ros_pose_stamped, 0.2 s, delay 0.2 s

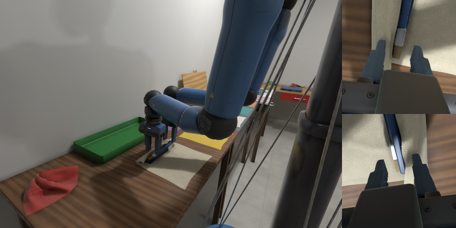R 425 -51 60, 1 1 -100, 100 0 1, 40. L 423 81 58, 0 0 -100, -100 0 0, 41. Base. Camera -2 626 456, 50 -80 -32, -84 -54 4
right_pose: {position: {x: 0.4252, y: -0.0513, z: 0.0596}, orientation: {x: -0.706, y: -0.708, z: -0.004, w: 0.000}}
right_gripper: {position: 0.0400}
left_pose: {position: {x: 0.4234, y: 0.0808, z: 0.0582}, orientation: {x: -0.708, y: 0.706, z: -0.001, w: 0.002}}
left_gripper: {position: 0.0405}
base: {forward: 0.0000, left: 0.0000, turn_left: 0.000}

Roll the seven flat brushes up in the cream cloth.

right_pose: {position: {x: 0.4244, y: -0.0512, z: 0.0516}, orientation: {x: -0.706, y: -0.708, z: -0.004, w: 0.000}}
left_pose: {position: {x: 0.4228, y: 0.0808, z: 0.0498}, orientation: {x: -0.708, y: 0.706, z: -0.001, w: 0.002}}
base: {forward: 0.0000, left: 0.0001, turn_left: 0.000}
